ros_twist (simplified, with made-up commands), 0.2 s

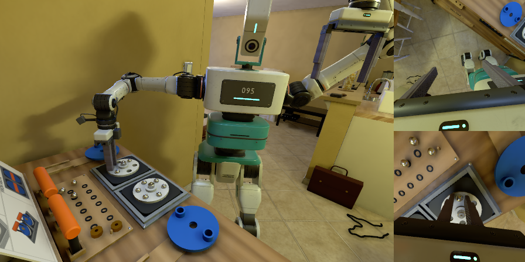R 232 -519 843, 1 0 -100, -100 -9 -1, 28. L 294 220 1249, 0 0 -100, 0 -100 0, 128. Base. Camera 866 -182 1272, -93 0 -37, -3 100 7

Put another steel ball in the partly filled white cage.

right_twist: {linear: {x: 0.005, y: 0.001, z: 0.035}, angular: {x: 0.00, y: 0.00, z: 0.00}}
right_gripper: {position: 0.028}
left_twist: {linear: {x: 0.000, y: 0.000, z: 0.000}, angular: {x: 0.00, y: 0.00, z: 0.00}}
left_gripper: {position: 0.128}
cmd_vel: {linear: {x: 0.000, y: 0.000}, angular: {z: 0.00}}
